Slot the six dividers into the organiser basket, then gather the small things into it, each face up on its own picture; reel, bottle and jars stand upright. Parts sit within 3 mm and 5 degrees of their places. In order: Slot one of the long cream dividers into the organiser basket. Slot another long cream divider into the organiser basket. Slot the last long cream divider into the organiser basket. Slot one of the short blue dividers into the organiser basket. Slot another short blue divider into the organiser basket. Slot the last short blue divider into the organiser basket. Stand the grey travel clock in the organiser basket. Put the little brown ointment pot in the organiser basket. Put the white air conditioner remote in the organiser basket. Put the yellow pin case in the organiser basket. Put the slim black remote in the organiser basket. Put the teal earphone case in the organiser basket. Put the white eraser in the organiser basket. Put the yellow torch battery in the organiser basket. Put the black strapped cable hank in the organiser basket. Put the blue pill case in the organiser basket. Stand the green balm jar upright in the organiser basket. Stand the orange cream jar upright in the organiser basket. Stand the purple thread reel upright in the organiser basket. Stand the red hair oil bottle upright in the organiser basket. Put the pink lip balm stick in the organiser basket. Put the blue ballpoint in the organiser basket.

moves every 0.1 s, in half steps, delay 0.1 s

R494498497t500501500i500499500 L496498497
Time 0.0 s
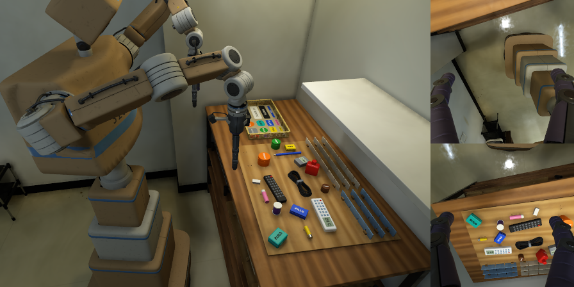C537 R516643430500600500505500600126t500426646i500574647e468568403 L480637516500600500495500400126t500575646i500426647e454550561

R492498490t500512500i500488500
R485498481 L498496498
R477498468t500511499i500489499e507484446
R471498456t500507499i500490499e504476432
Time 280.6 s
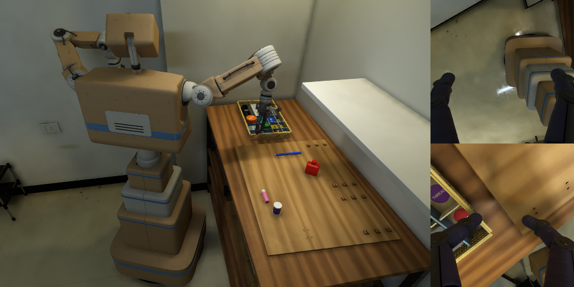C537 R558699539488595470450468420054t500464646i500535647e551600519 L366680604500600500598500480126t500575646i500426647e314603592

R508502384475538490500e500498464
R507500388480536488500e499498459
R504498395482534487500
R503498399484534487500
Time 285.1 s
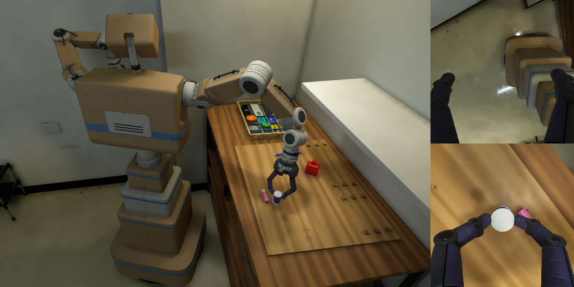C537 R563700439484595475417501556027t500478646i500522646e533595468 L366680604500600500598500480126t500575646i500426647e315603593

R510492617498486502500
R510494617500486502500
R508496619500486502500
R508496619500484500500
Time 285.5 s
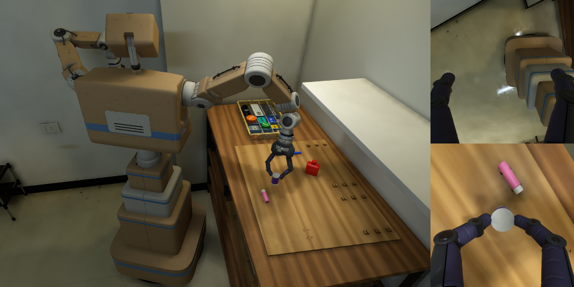C537 R565699464486595471412501547027t500478646i500522646e537592476 L366680604500600500598500480126t500575646i500426647e315603593

R508494615502484500500
R509492613502484500500
R510492607502482500500
R508492603502482500500
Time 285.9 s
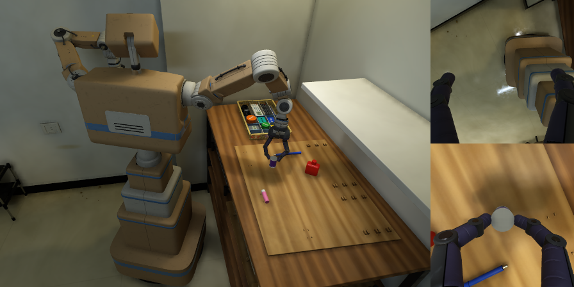C537 R567698490489594469407502536027t500478646i500522646e544593486 L366680604500600500598500480126t500575646i500426647e315603593

R509492601504482501500
R507490597504482501500
R508488595502482500500e517508568
R509488597504480501500e506496582
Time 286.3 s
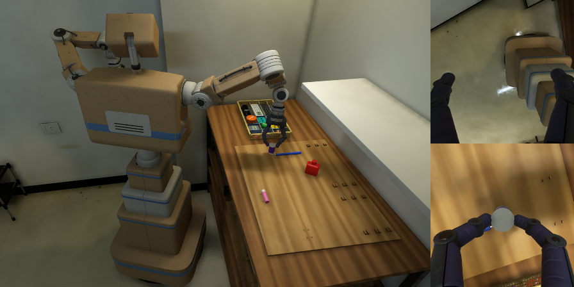C537 R568697513493595468402501522027t500478646i500522646e549597498 L366680604500600500598500480126t500575646i500426647e315603593

R509488601504478501500e499494587
R508488607504476501500e494498594
R509488611504476499500e489504596
R508492605504478499500e485508589
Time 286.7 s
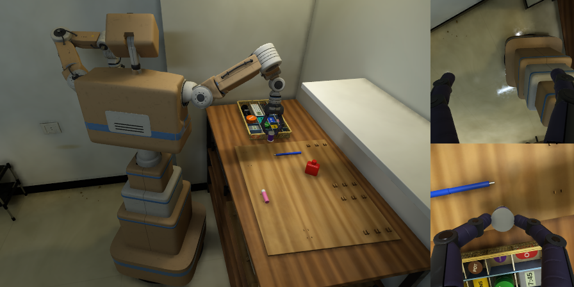C537 R570695535498595469400500506027t500478646i500522646e549596518 L366680604500600500598500480126t500575646i500426647e314603593

R505496588504480501500
R504498568502484500500
R503502551502488498500
R501510531502492498500
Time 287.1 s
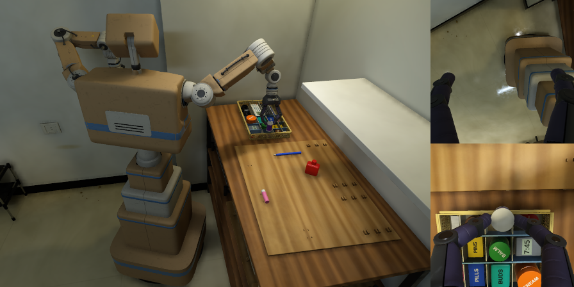C537 R572694554502595470400499493027t500478646i500522646e545598535 L366680604500600500598500480126t500575646i500426647e314603592

R500514512
R500508502
hold
R498498498
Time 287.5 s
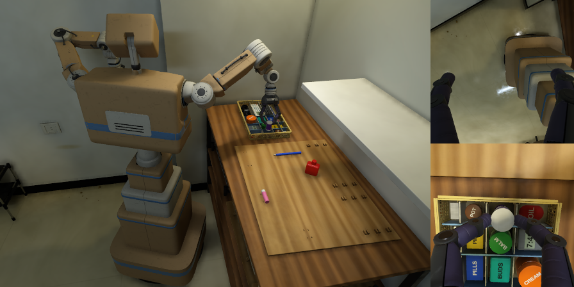C537 R572697560504595470401500488027t500478646i500522646e544600540 L366680604500600500598500480126t500575646i500426647e314603592

hold
R498500498
R498514498502498500500
R500530498
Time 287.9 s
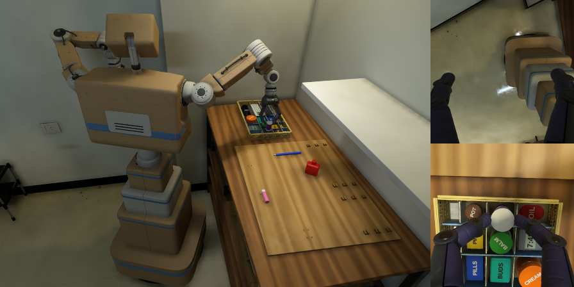C537 R572698560504595471401500488027t500478646i500522646e544600539 L366680604500600500598500480126t500575646i500426647e314603592

R501538496502500500500
R498536498
R498528498
R498514500
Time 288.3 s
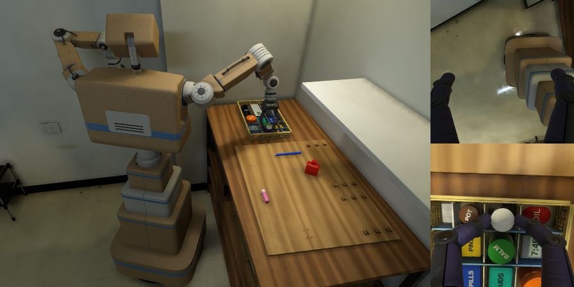C537 R573705560503596471401500487027t500478646i500522646e546605540 L366680604500600500598500480126t500575646i500426647e314603592

R496504499
hold
R498496498
hold
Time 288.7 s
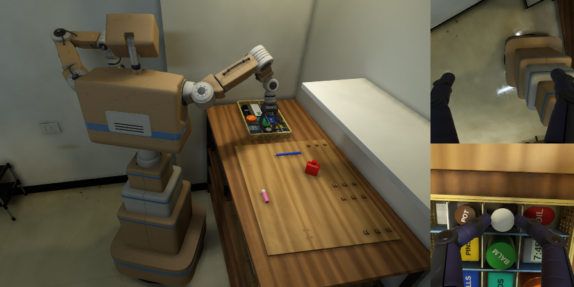C537 R572708560503596472401500487027t500478646i500522646e547606541 L366680604500600500598500480126t500575646i500426647e314603592

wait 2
Rt500505499i500493499
Rt500499500i500499500
Rt500498500i500502500
Rt500497500i500503500
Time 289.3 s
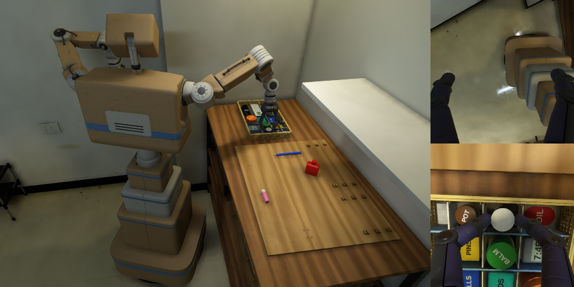C537 R573708560503596472401500487029t500477646i500523647e547606541 L366680604500600500598500480126t500575646i500426647e314603592

hold
hold
Rt500499500
Rt500499500
R498490498t500499500
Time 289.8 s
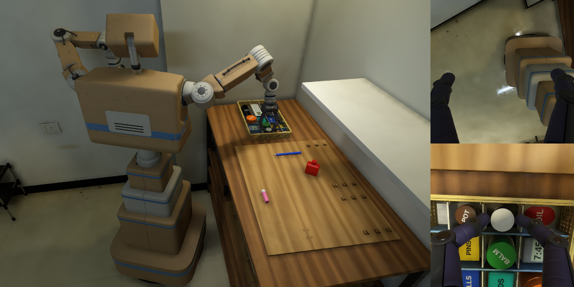C537 R573708560503596472401500487034t500475646i500525647e547606541 L366680604500600500598500480126t500575646i500426647e314603592

R498480498t500499500
R496478497
hold
R498494498
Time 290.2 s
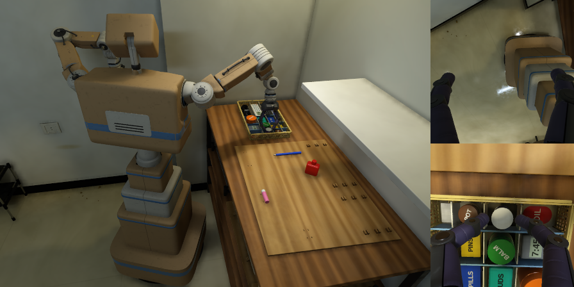C537 R573705560503596472401500487035t500474646i500525647e547605540 L366680604500600500598500480126t500575646i500426647e314603592

hold
hold
R499480496t500496500i500504500
R499462492500498500500
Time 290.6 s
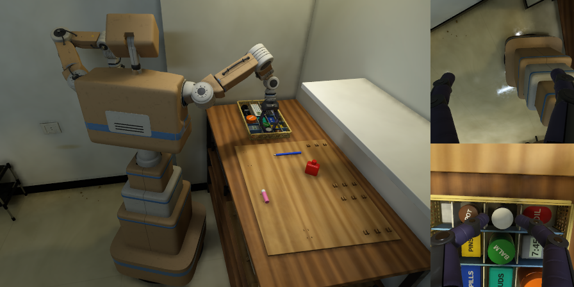C537 R573705560503596472401500487035t500474646i500525647e546605540 L366680604500600500598500480126t500575646i500426647e314603592

R499454482500494498500
R502454468500490498500
R506458452499484496500
R511462437497480495500
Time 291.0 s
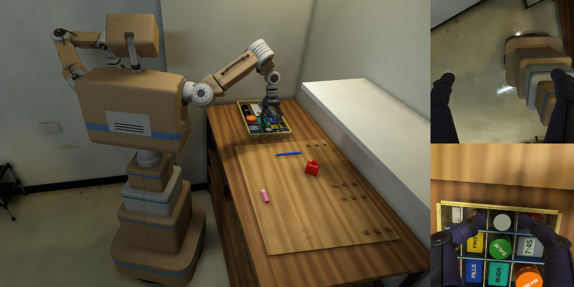C537 R574696555506596473402501482043t500470646i500529647e546598534 L366680604500600500598500480126t500575646i500426647e314603592

R516470420497474493500
R518476406495470493500
R520482400493466493500
R524486399493466491500
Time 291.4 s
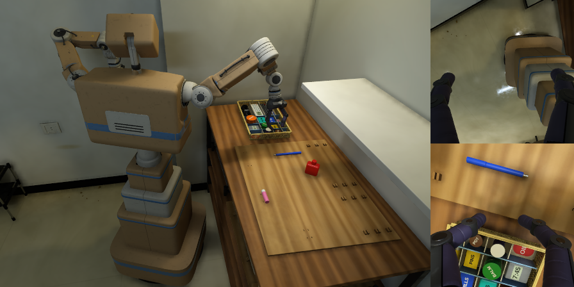C537 R578690537517595473408505461043t500470646i500529647e546592518 L366680604500600500598500480126t500575646i500426647e314603592

R529490402492466490500
R535492405489466492500
R545494402487464492500
R554494402488464490500
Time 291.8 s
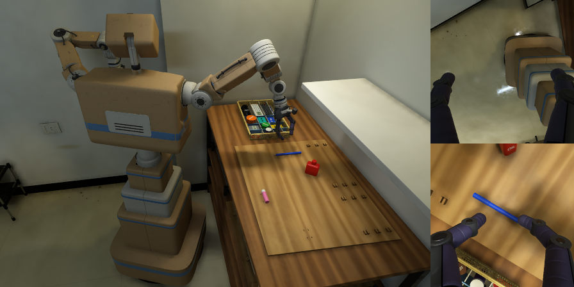C537 R585689518528592474420507441043t500470646i500529647e544589501 L366680604500600500598500480126t500575646i500426647e314603592

R560496403486464489500
R563500407486464489500
R559502419485466491500
R552504432487472492500
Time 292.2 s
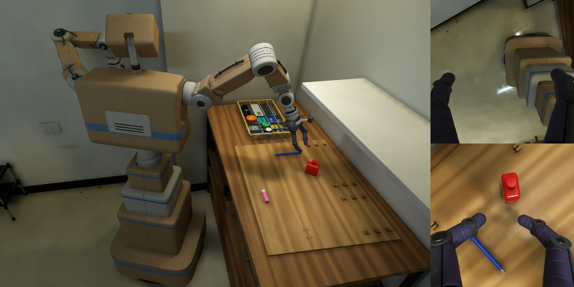C537 R601690496542587475442505419043t500470646i500529647e541589490 L366680604500600500598500480126t500575646i500426647e314603593

R542508444489478492500
R530512458491482494500
R516516476495490495500
R506516489498496498500
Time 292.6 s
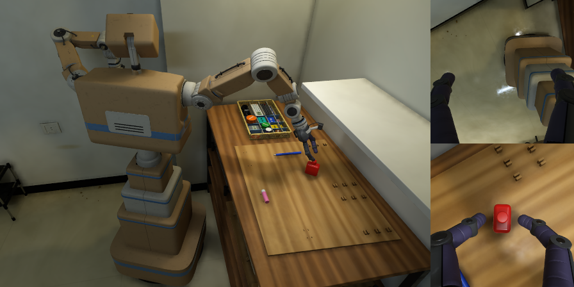C537 R610693485550583475456500410043t500470646i500529647e542591486 L366680604500600500598500480126t500575646i500426647e314603593

R501508496
R498500500
hold
hold
R498514500500500498500t500505500i500494500
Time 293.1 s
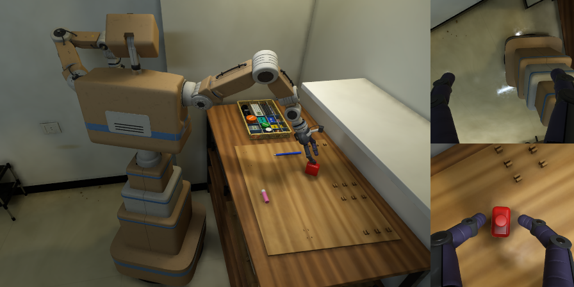C537 R610695484550583476457500410043t500470646i500529647e543593485 L366680604500600500598500480126t500575646i500426647e314603593

R498528500
R500526500t500505500
R498518500t500505500i500494500
R498508498498500500500t500505500i500494500
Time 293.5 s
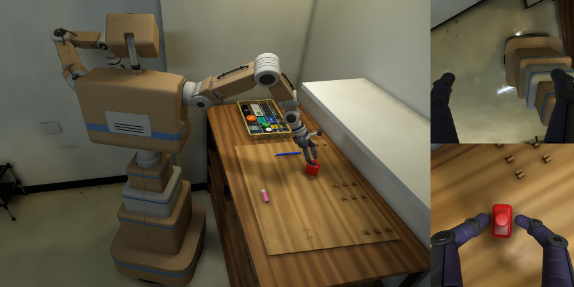C537 R610699485551583476457500410034t500474646i500525647e545596486 L366680604500600500598500480126t500575646i500426647e315603593

Rt500505500i500494500
Rt500505500i500494500
Rt500505500i500494500
Rt500505500i500494500
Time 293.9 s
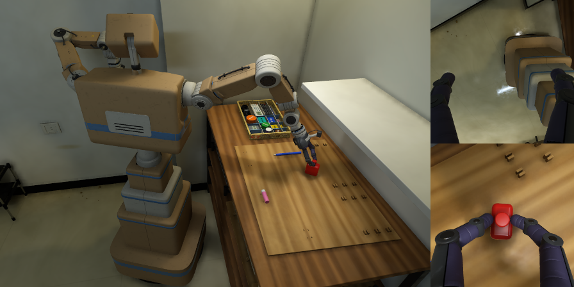C537 R610701485551582475457500410021t500480646i500518647e546598486 L366680604500600500598500480126t500575646i500426647e314603593

Rt500502499i500496498
Rt500505498i500490496
Rt500509496i500484493
R496494499t500511496i500483493
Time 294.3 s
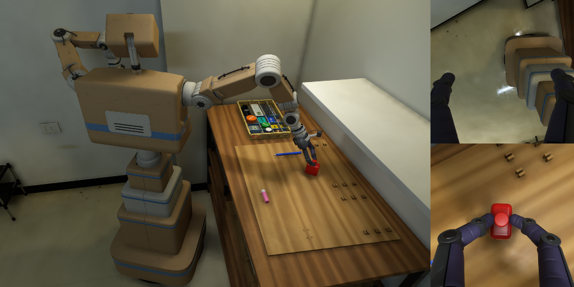C537 R610701485551582475457500410018t500482646i500516647e546598486 L366680604500600500598500480126t500575646i500426647e314603593

R496480501502502500500t500511496i500482493
R493466503504504499500
R480464513508514499500t500510496
R465468526514524502500
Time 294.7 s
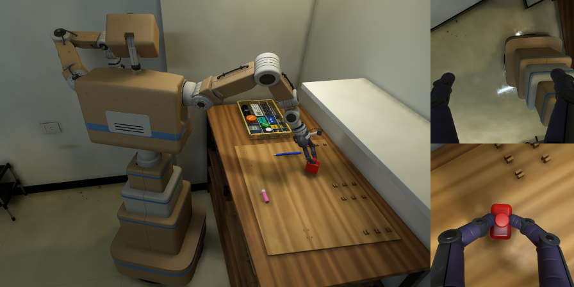C537 R610699485551583475456500410014t500484645i500514647e545595486 L366680604500600500598500480126t500575646i500426647e314603593

R450472540522534504500
R439476548526542504500
R432478553527548507500
R427482558527552509500
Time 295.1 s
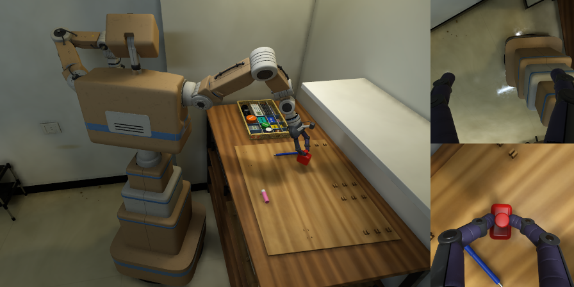C537 R601693492544586476438510422014t500484646i500514647e541590486 L366680604500600500598500480126t500575646i500426647e314603593

R425484560525552508500
R425486560525552508500
R429486561523554510500
R435486560520554514500
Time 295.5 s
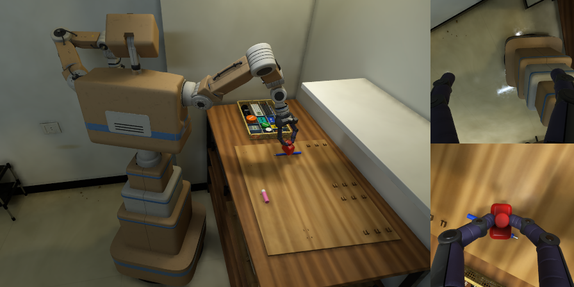C537 R583689506529594480411519458014t500484646i500514647e539587487 L366680604500600500598500480126t500575646i500426647e315603593

R441490559516554515500
R448492556514554515500
R456492555511556516500
R462492552509554516500
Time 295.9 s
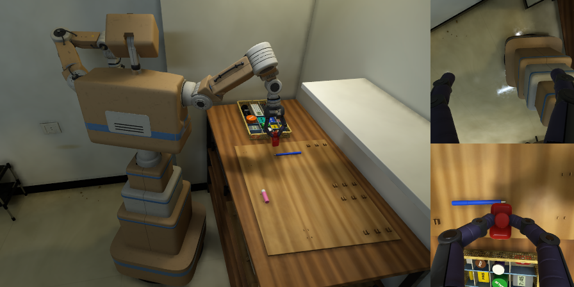C537 R570687519512598483401512500014t500484646i500514647e541588490 L366680604500600500598500480126t500575646i500426647e315603593

R469494551507554517500
R475494550505554519500
R481494550501554518500
R486496546497552520500
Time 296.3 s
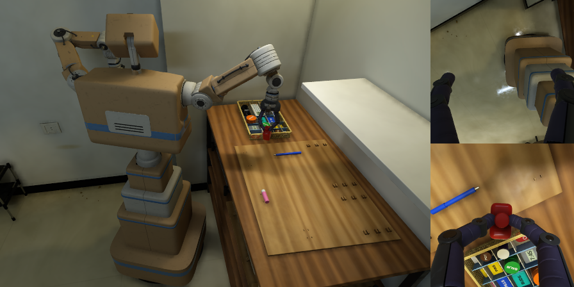C537 R562686531493599486409499541014t500483646i500514647e545591496 L366680604500600500598500480126t500575646i500426647e315603593

R490498545495550519500
R492498545492550521500
R492498545490550521500
R492498543488548520500
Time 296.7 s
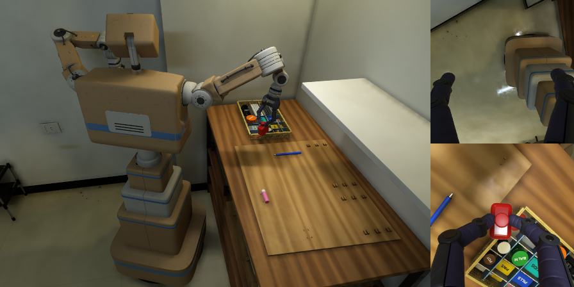C537 R560686541473595488432490573014t500483646i500514647e550597507 L366680604500600500598500480126t500575646i500426647e314603592

R493498541486546520500
R495500540484544520500
R494502535485540516500
R495504530485534514500
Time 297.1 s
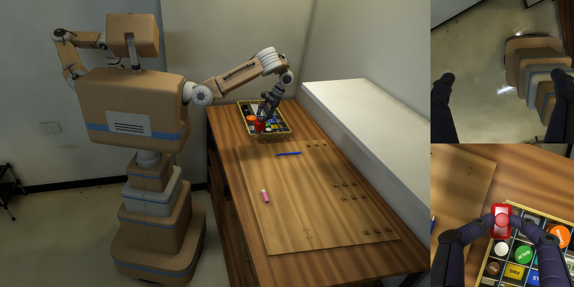C537 R558687551454588490464492593014t500483646i500514647e552601521 L366680604500600500598500480126t500575646i500426647e314603592

R494506521488526512500
R495508515492520509500
R497510508495512505500
R498512502498506502500
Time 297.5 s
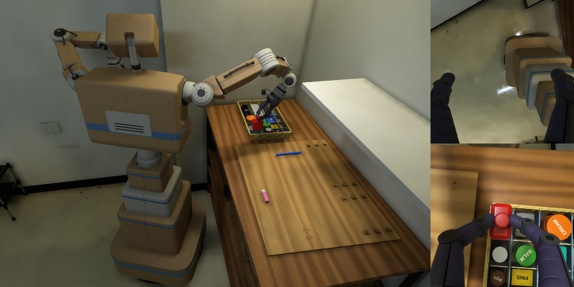C537 R557689557445583492485499599014t500483646i500514647e552606529 L366680604500600500598500480126t500575646i500426647e314603592

R498508500
hold
hold
hold
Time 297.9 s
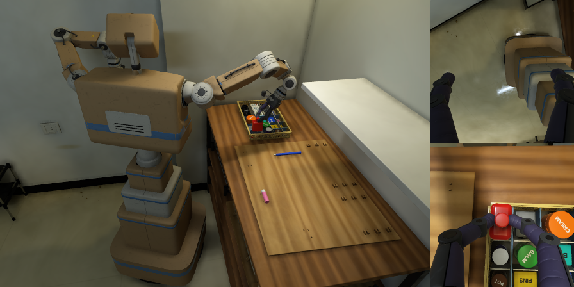C537 R557691558444583493488500599014t500483646i500514647e552608530 L366680604500600500598500480126t500575646i500426647e314603592

hold
R494514499
R494532499502500500500
R496538497
R496534497
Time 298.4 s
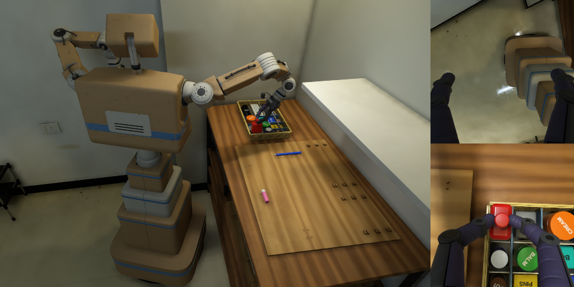C537 R556695558444582493488500599014t500483646i500514647e553611529 L366680604500600500598500480126t500575646i500426647e314603592

R496524497
R498514498t500511496i500485494
hold
hold
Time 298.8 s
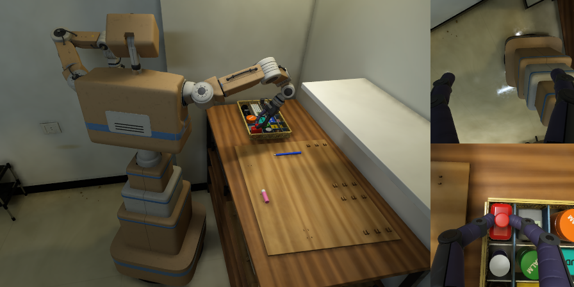C537 R556701558444582493488500599014t500483646i500514647e555615529 L366680604500600500598500480126t500575646i500426647e314603592

hold
hold
Rt500508497i500489496
Rt500503499i500496499
Rt500499500i500501500
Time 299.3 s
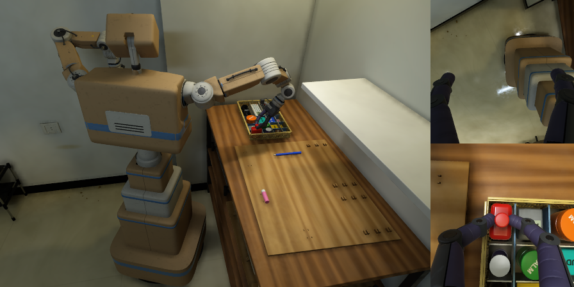C537 R557701558444582493488500599014t500483646i500514647e555615529 L366680604500600500598500480126t500575646i500426647e314603592

R496496499t500497500i500503500
Rt500496500i500504500
hold
R498498498
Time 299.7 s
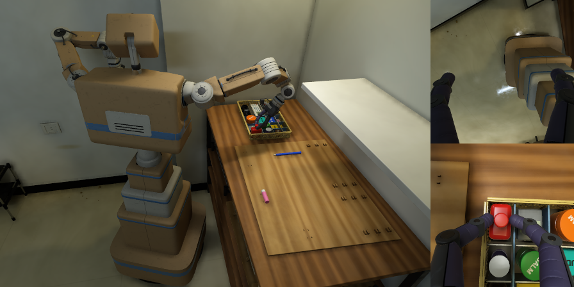C537 R556701558444582493488500599022t500480646i500518647e555615529 L366680604500600500598500480126t500575646i500426647e314603592

hold
R498494498
R498480498t500501500i500501500
R496470497
